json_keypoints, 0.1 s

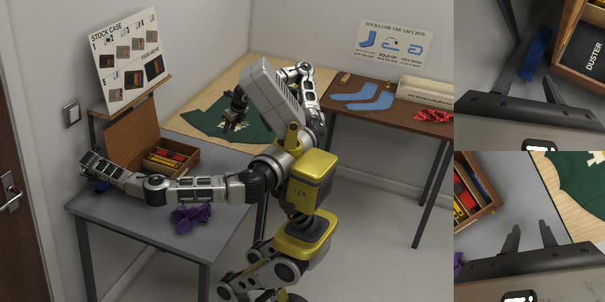R 407 -190 161, 29 -3 -96, -12 -99 0, 39. L 650 327 80, 37 -45 -81, -89 -43 -17, 58. Base. Camera -529 1288 1199, 45 -71 -55, -82 -57 6
{"right": {"points": [372.2, -186.3, 276.1, 410.1, -161.0, 161.3, 403.3, -219.3, 161.2]}, "left": {"points": [605.3, 381.1, 177.1, 615.9, 310.6, 73.1, 684.6, 344.2, 86.3]}, "base": [0.0, 0.0, 0.000]}

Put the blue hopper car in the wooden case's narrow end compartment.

{"right": {"points": [372.4, -186.1, 276.1, 410.3, -160.9, 161.3, 403.5, -219.2, 161.2]}, "left": {"points": [608.1, 376.7, 171.1, 618.7, 306.2, 67.1, 687.4, 339.8, 80.3]}, "base": [-0.1, 0.0, 0.000]}
